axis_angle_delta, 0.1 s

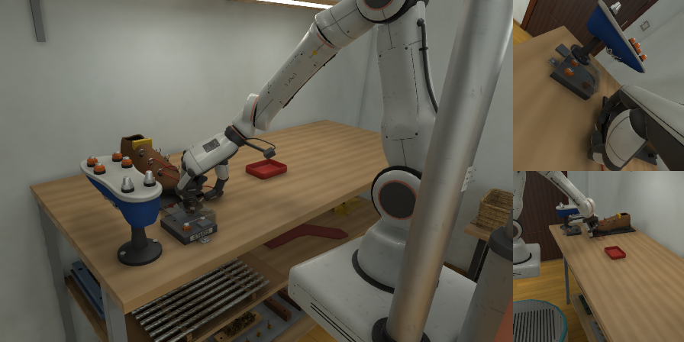R 531 211 4, 26 4 -97, 10 99 7, 8, tips 24 45 155, 25 87 157, 9 62 105, -14 57 94, -31 56 84. Base. Camera -253 597 445, 75 -55 -37, -58 -82 4

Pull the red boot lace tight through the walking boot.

position: -0.1 -0.1 -0.6; rotation: -0.58 0.81 -0.10 1.6; gripper: 0.7; thumb: 0.0 0.0 0.0; index: 0.0 0.0 0.0; middle: 0.0 0.0 -0.1; ring: 0.1 0.1 0.0; little: 0.0 0.0 0.0
base: 0.0 0.0 0.0
